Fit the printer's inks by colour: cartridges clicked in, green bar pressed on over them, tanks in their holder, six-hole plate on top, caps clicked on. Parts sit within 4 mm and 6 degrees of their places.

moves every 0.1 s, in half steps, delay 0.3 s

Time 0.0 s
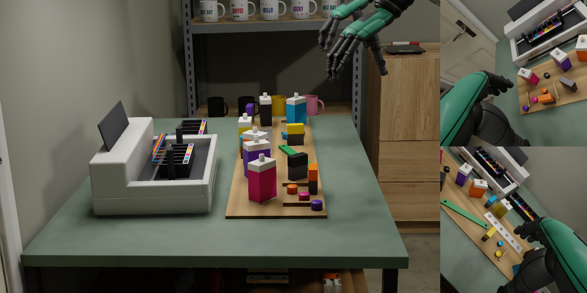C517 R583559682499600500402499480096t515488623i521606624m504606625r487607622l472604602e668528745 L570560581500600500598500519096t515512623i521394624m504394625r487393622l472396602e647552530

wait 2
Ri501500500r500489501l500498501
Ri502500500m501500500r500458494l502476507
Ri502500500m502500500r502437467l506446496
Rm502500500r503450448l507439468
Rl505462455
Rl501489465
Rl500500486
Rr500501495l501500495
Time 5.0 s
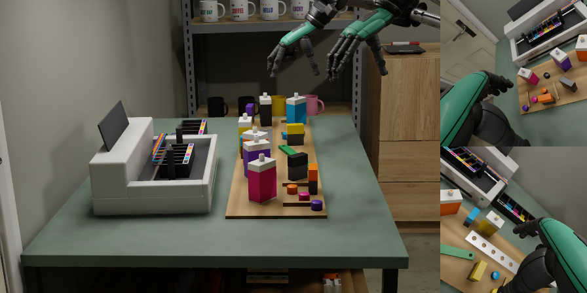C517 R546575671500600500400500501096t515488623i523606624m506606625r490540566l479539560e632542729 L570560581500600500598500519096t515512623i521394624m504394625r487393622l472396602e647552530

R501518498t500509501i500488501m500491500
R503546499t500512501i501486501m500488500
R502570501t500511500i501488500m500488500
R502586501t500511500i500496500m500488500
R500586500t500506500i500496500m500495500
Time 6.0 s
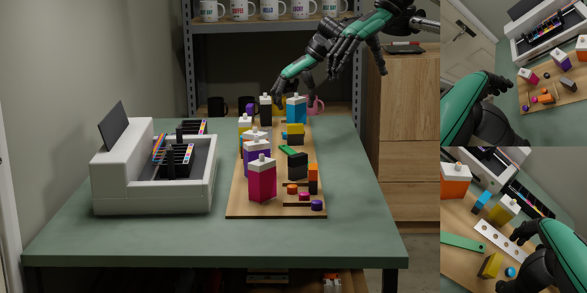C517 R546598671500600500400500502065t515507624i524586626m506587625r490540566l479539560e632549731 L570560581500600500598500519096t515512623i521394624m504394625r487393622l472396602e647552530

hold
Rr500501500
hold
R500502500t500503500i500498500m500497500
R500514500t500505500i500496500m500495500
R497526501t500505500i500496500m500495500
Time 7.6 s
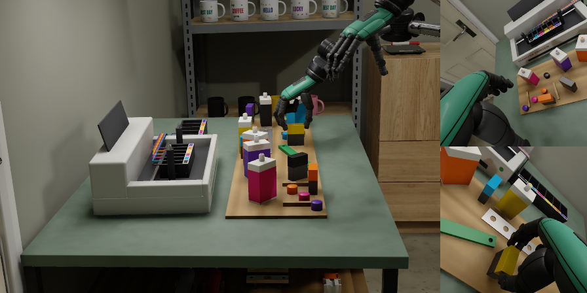C517 R546611671500600500400500502044t515516624i524574626m506575626r490540566l479539560e631553731 L570560581500600500598500519096t515512623i521394624m504394625r487393622l472396602e647552530

R500500500t502518497i499491499m500491498r500500497l501501497
Rr500500497
R501496498l500500498 L502498496
R501480489r500500497l500500498 L515488487
R497460472500498500500 L532478475
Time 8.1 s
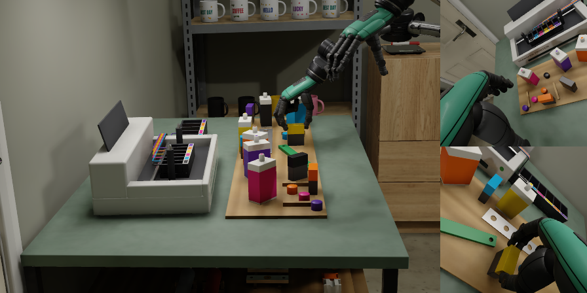C517 R546611671500600500400500502041t515518624i524574625m506574625r490540562l479540556e631553731 L570560581500600500598500519096t515512623i521394624m504394625r487393622l472396602e647552530

R486446445500496500500r500500497l500501498 L556476455
R475444422500494500500e460472444 L573484437
R463450408502492501500e454470428 L581496430
R461454404502492501500r499501498l500501498e454476419 L582502428
R472458403499492502500e461480422 L583506431
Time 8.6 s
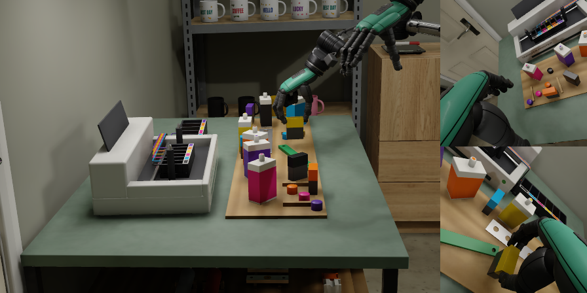C517 R544603663500600500400500500041t515518624i524574626m507574625r491540558l479540553e628551728 L578556574499600500598501519096t515512623i521394624m504394625r487393622l472396602e650552525

R488458402499492502500 L582510432
R512456404499492502500r500502499 L584512433
R529454403499492502500 L585514431e606508452
R536456404499490502500 L583518431
R534458403500490500500 L580522433
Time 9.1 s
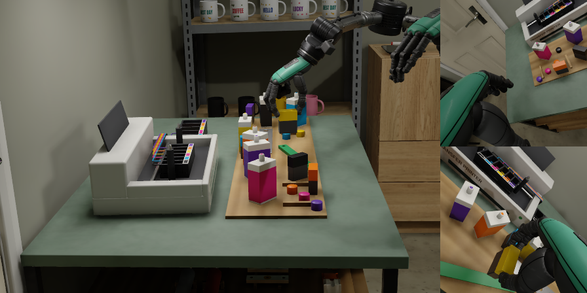C517 R538592638500600501400500492041t515518624i524574626m507574625r490541556l478541551e618545708 L599558556499600500598501519096t515512623i521394624m504394625r487393622l472396602e669556509

R520462401500490500500e490484427 L568526443
R504462396499490502500e492484413 L554526455
R499466394499490502500e495488401 L536526470
R498470395500492500500e502494395 L521522483
R498478409500492500500e507498404 L510514493
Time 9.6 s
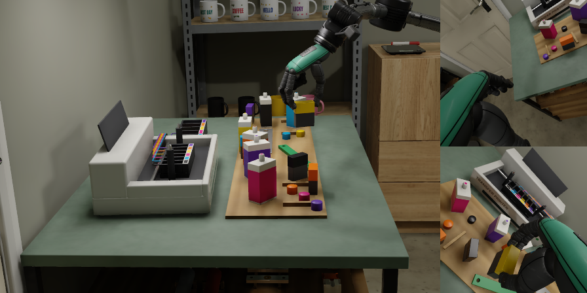C517 R546581612499600500401499484041t515518624i524574626m507574625r490543556l478542551e615540692 L619563540499600500598501519096t515512623i521394624m504394625r487393622l472396602e700558500

R498490424499492502500 L504506497
R498498446
R500506467499498502500
R500506485
hold
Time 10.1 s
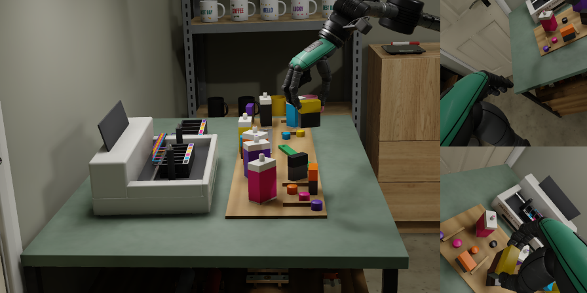C517 R545576589499600501403500476041t515518624i524574626m507574625r490543556l478542551e616539667 L623567537500600500598500519096t515512623i521394624m504394625r487393622l472396602e712558500

hold
hold
B501500499
B504501498
B509503495
B514504493
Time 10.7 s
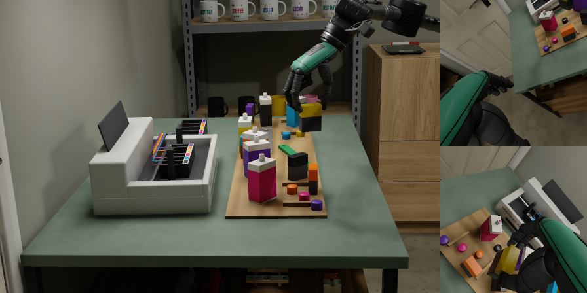C517 R545577586499600500403499476041t515518624i524574626m507574625r490543556l478542551e617540662 L623567537500600500598500519096t515512623i521394624m504394625r487393622l472396602e711558500

B518505490
Rt500518496 B522506488
B526508485
B530509483
B533509482
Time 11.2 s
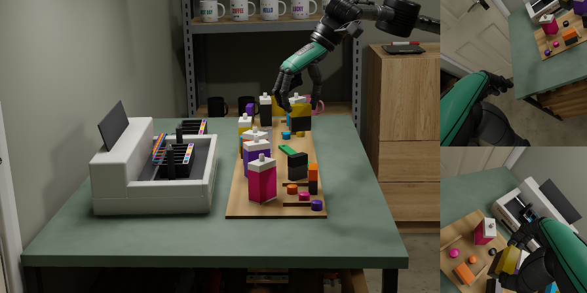C517 R538577587499600500402499478041t515518624i524574626m507574625r490543556l478542551e612540662 L615567536500600500599500517096t515512623i521394624m504394625r487393622l472396602e704558498

B535510481
B537510479
B539511478
B541511477
B542512477
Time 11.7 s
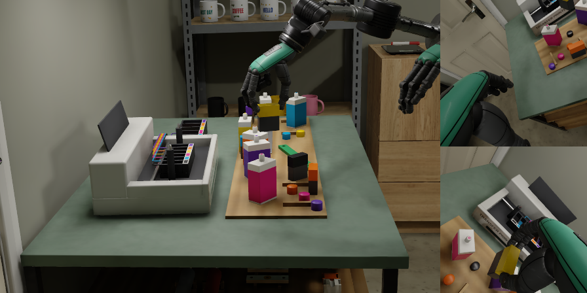C517 R520577590499600500401499485041t515518624i524574626m507574625r490543556l478542551e600540661 L594567535500600500599500510096t515512623i521394624m504394625r487393622l472396602e681558491

B542512477
B541511478
B539511478
Rt502517497m499490497 B538510479
B536510480
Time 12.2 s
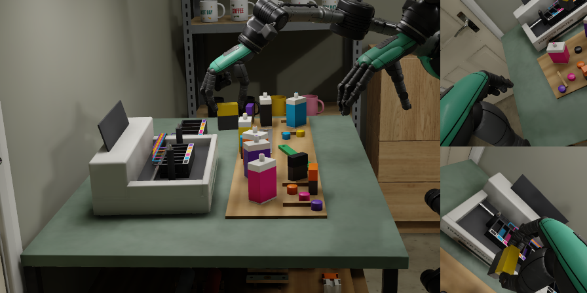C517 R497577597499600501400499493041t515518624i524574626m507574625r490543556l478542551e583540661 L566567535500600500600500502096t515512623i521394624m504394625r487393622l472396602e650558485

B533509481
B530509483
B527508485
B523507487
B519505489
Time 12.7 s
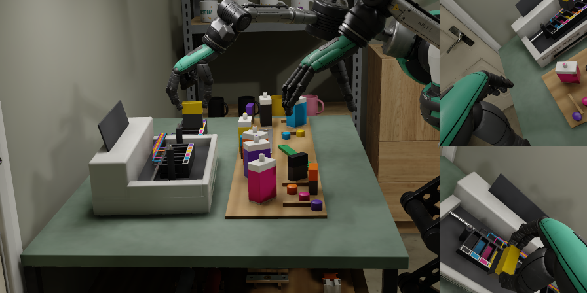C517 R478577604499600501400499500041t515518624i523574626m506574625r490543556l478542551e567540662 L542567538500600500600500495096t515512623i521394624m504394625r487393622l472396602e621558481

B514504492
B510503495
hold
hold
hold
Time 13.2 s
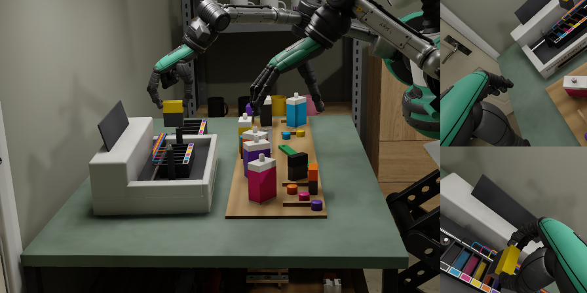C517 R467577609499600501400499504041t515518624i523574626m506574625r490543556l478542551e558540663 L528567540500600500600500491096t515512623i521394624m504394625r487393622l472396602e604558480

hold
hold
hold
hold
hold
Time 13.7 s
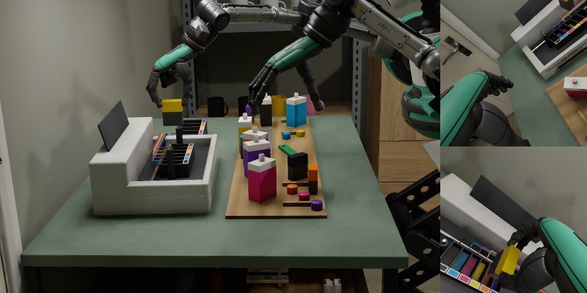C517 R467577609499600501400499504041t515518624i523574626m506574625r490543556l478542551e557540663 L528567540500600500600500490096t515512623i521394624m504394625r487393622l472396602e602558480

R502496501
R503486499
R503484499
R504516495498498499500
R506558496498496499500
R505574498
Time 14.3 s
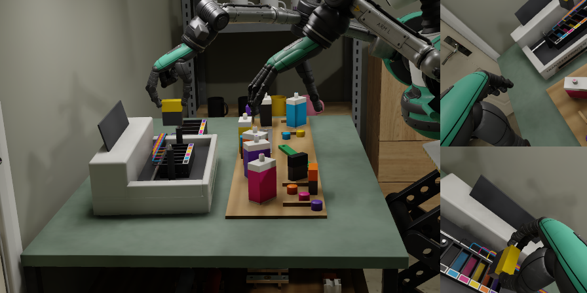C517 R467576609499600501400499504041t515518624i523574626m506574625r490543556l478542551e557540663 L528567540500600500600500491096t515512623i521394624m504394625r487393622l472396602e602558480

R503564499
R501544498498500499500t500518496i500491498
R503530499
R502514501
hold
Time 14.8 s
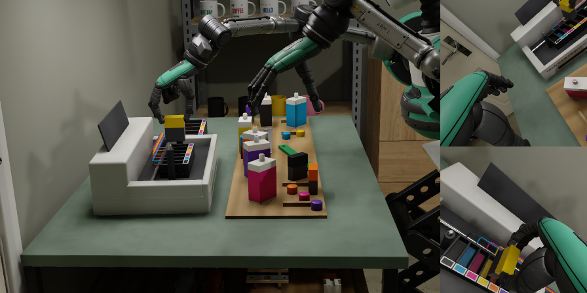C517 R468588608499600500400499503041t515518624i523574626m506574625r490543556l478542551e556545666 L528567540500600500600500491096t515512623i521394624m504394625r487393622l472396602e602558480

hold
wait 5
R500500500500502500500
R497500501502506501500t502518497m500491498
R499502502e501494494
R500504500e502492496
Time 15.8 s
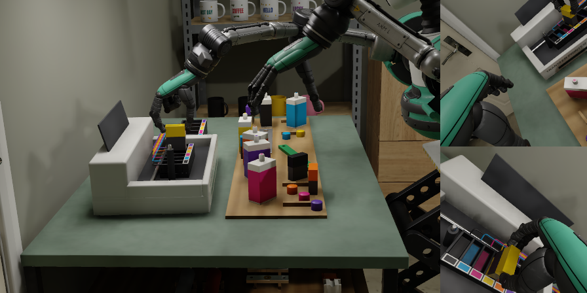C517 R468592608500600499400500503041t514518624i524574625m506574625r490543556l478542551e556547667 L528567540500600500600500491096t515512623i521394624m504394625r487393622l472396602e602558480

R500506500e502498501
R500508500
R502512501
R502510501
R500506500
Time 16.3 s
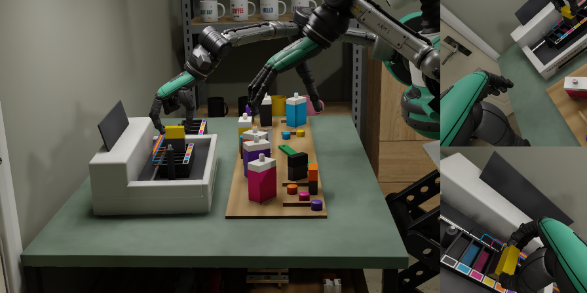C517 R468593608499600500400499505041t515518624i524574625m506574625r490543556l478542551e556546666 L528567540500600500600500491096t515512623i521394624m504394625r487393622l472396602e602558480

hold
hold
hold
R502508501t504529492i498487497m500486495r500500501l500500501
R502516501t505541485i497480495m499480492
R502524501t505542484
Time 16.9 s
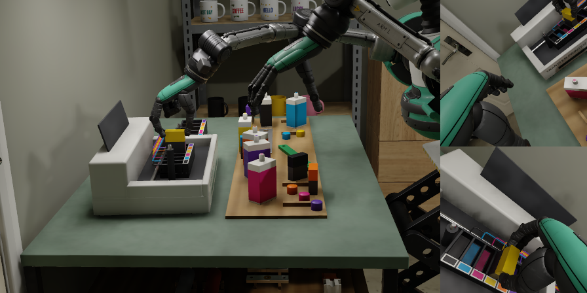C517 R468595608499600500400499505041t515518624i524574625m506574625r490543556l478542551e556547666 L528567540500600500600500491096t515512623i521394624m504394625r487393622l472396602e602558480

R500530500t505542484i498478494m499479492r500501499
R500532500l500500499
R500534500
R500540500
R499542502
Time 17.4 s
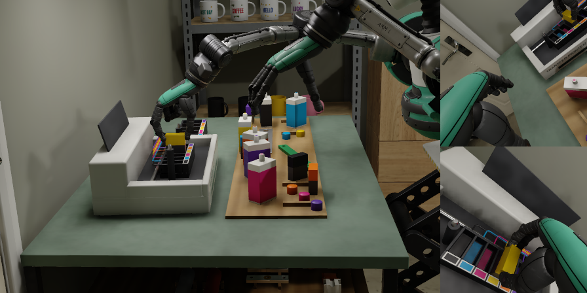C517 R468598608499600500400499505039t515519624i523574625m506574625r490543557l478542552e555548666 L528567540500600500600500491096t515512623i521394624m504394625r487393622l472396602e602558480

R500534500
hold
hold
hold
R500516500500500500500t502522495i499489498m500489497
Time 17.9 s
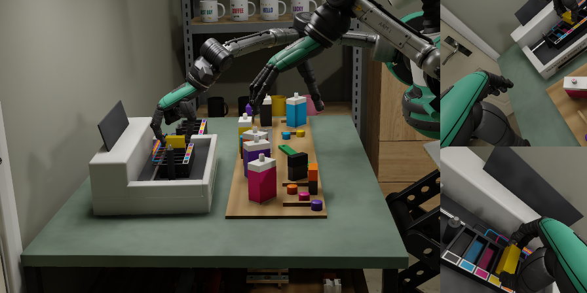C517 R468599609498600499400498505039t515519624i524574625m506574625r490543556l478542551e555550667 L529567540499600500600501490096t515512623i521394624m504394625r487393622l472396602e602558480

R502500501t500501500i500500501m500499500
R500498500t500499500i500501500m500501500
R502494501t500499500i500501500m500501500
R505474504t500499500i500502500m500502500
R508454517499498502500t500498500i500502500m500502500e507472519
R520448547500486500500t500492500i500508500m500508500r500498504l501499503
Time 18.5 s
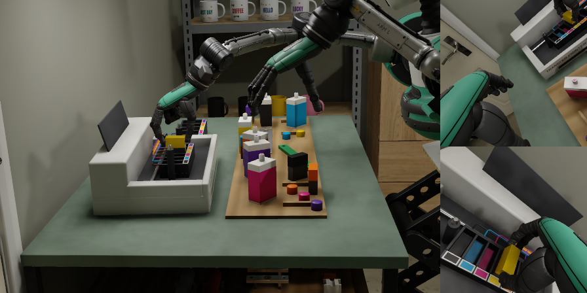C517 R468599609498600499400498506043t515517624i524575626m506575625r490543556l478542551e555549667 L528567540500600500600500491096t515512623i521394624m504394625r487393622l472396602e602558480

R532456579500474500500t500491500i500510500m500510500r500499503
R538468599501468498500i500507500m500507500r500498507l501498506
R541476605499466497500r500499504e545496616
R544486604499464497500r500500504l500500503
R545490603499464497500r500500502l500500502
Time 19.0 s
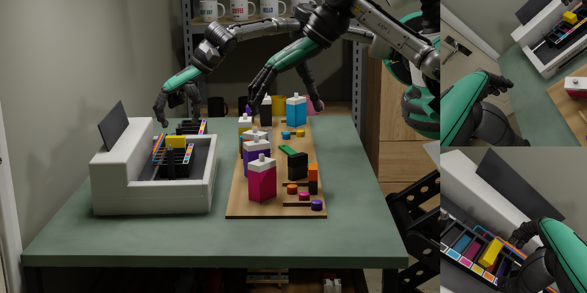C517 R472590617498600500400498496058t515510624i524584626m506583625r490542558l478541553e558544679 L528567540500600500600500490096t515512623i521394624m504394625r487393622l472396602e602558480

R544492604501464498500r500500502l500500502
R543496606501466498500
R543498606501466498500t500501500r500499502e562524571
R541500605499466497500e559518558
R541502605499466497500
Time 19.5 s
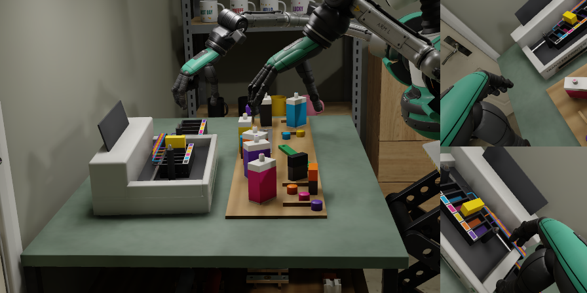C517 R482585644498600499406498466064t515507624i524586626m506586625r490541564l478539558e571547707 L528567540500600500600500491096t515512623i521394624m504394625r487393622l472396602e602558480

R543504606501466498500
R544508604501466498500
R542506603501466498500
R542508603499466497500
R542510603501466498500e534508518
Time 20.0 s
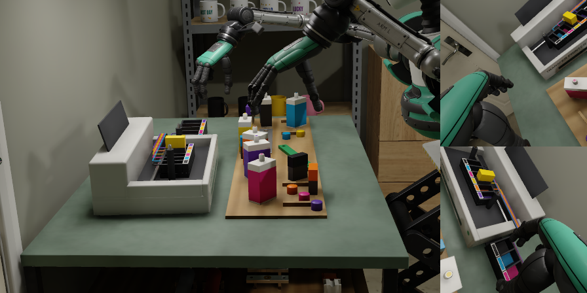C517 R493585672499600499421499439063t515508624i524586626m506586625r490540566l478539559e587552722 L528567540500600500600500490096t515512623i521394624m504394625r487393622l472396602e602558480

R542512603501466498500e527504513
R542514603501466498500
R540518603501466498500
R540522603501466498500
R540526600500464500500
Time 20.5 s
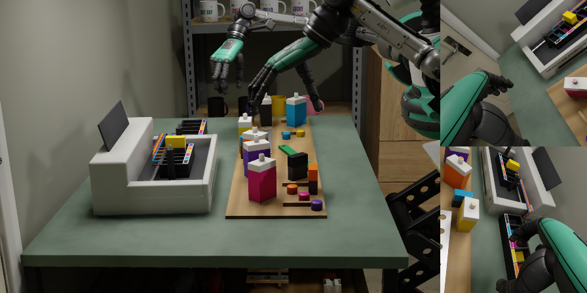C517 R504588699499600500442499418063t515508624i524586626m506586625r490540566l478539559e597556728 L528567540500600500600500491096t515512623i521394624m504394625r487393622l472396602e602558480

R539532596501466498500
R534536580503472499500
R527536561503480499500
R516536536503488499500
R508532517
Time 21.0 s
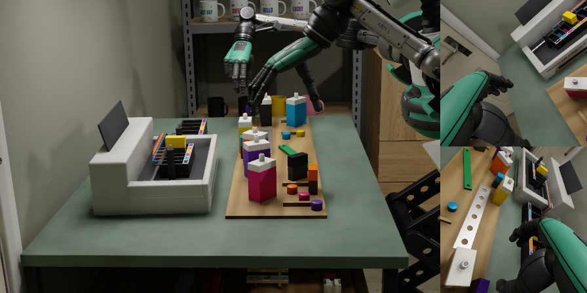C517 R514594725500600499470499405063t515508624i524586626m506586625r490540566l478539559e597559728 L528567540500600500600500490096t515512623i521394624m504394625r487393622l472396602e602557480

R502520505
hold
hold
hold
R496516500t500506500i500496499m500495500e496498498
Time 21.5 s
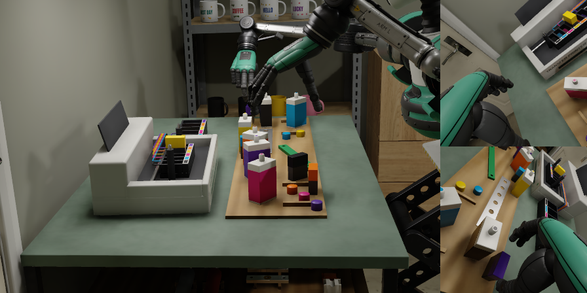C517 R518602734500600500479500402063t515508624i524586626m506586625r490540566l478539559e595561728 L528567540500600500600500491096t515512623i521394624m504394625r487393622l472396602e602557480

R491534500e488502497
R493540501t500506500i500495500m500495500
R498536499t500504500i500495500m500495500
R503526499t500504500i500495500m500495500
R503516499t500504500i500495500m500495500
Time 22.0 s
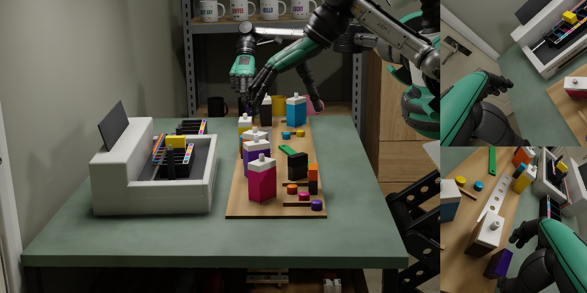C517 R517607734500600500479500402054t515513624i524582625m506582625r490540566l478539559e594561727 L528567540500600500600500491096t515512623i521394624m504394625r487393622l472396602e602558480

R500508500i500495500m500495500
R500504500t500499500i500496500m500495500
R500502500t500500501i500500501m500499500
Rt500508499i500498500m500498499r500500499
Rt501516498i499495499m500496499r500500497l501500497
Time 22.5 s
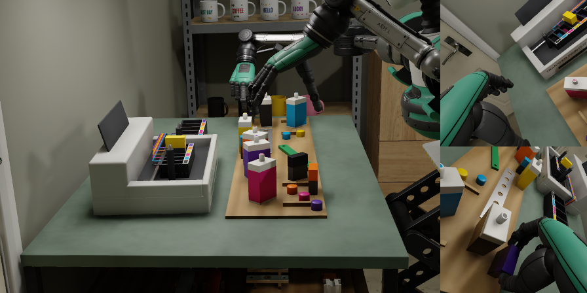C517 R517612734500600500479500402044t515517624i524575625m506575625r490540566l478539559e594563727 L528567540500600500600500491096t515512623i521394624m504394625r487393622l472396602e602558480

Rt501518496i499492498m500493498
R500500500t501516497r500500497
Rt501517497i499491499m500491498r500500497l501500498
R499496497l500500498
R494482489r500500497l500500498
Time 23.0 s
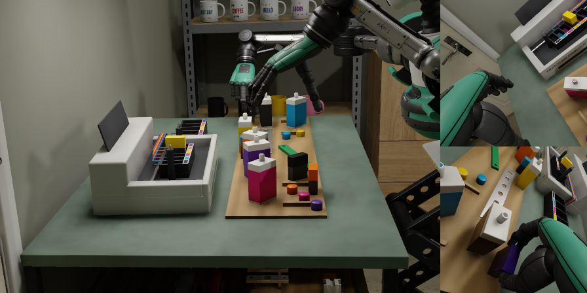C517 R517612734500600501479500402041t515519624i524575625m506575625r490540563l479539557e594563727 L528567540500600500600500490096t515512623i521394624m504394625r487393622l472396602e602558480

R488464473500506500500r500500497l500500498
R477452445500518500500
R467450423500530500500r499501498l500501498
R461452409500534500500
R458458405500536500500e505484503
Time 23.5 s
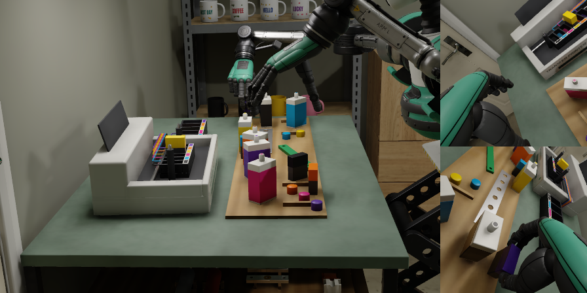C517 R515608730500600501476501403041t515518624i523574626m506574625r491540559l479539553e595562727 L528567540500600500600500491096t515512623i521394624m504394625r487393622l472396602e602558480

R456460405499536502500r500501499l500501499e498482499
R458462405499536502500
R459464404499536502500
R459466404499536502500r500501499l500501499
R457466403498534499500
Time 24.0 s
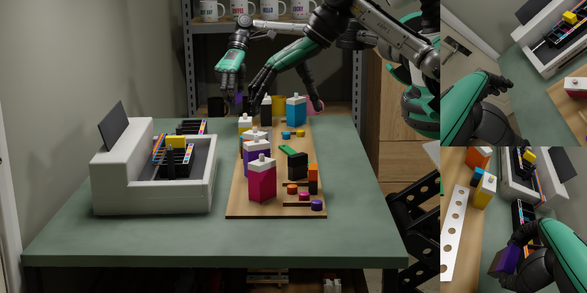C517 R505596707500600501448501415041t515518624i523574626m506574625r490541557l478541552e597559728 L528567540500600500600500490096t515512623i521394624m504394625r487393622l472396602e602558480

R457468403498534499500e466476478
R457468403499536502500e462468473
R459470404501536503500
R457474403500534500500
R455472402499536502500
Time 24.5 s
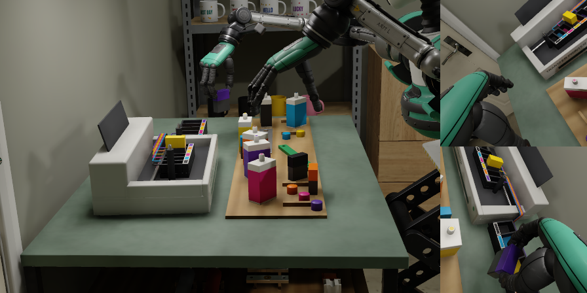C517 R494588681501600500424501435041t515518624i523574626m506574625r490542556l478542551e590555724 L528567540500600500600500490096t515512623i521394624m504394625r487393622l472396602e602557480

R455474402499536502500
R458476401499536502500e444464434
R458480401500536500500e447462425
R458482401501538503500e444464412
R456486400501538503500e450470404
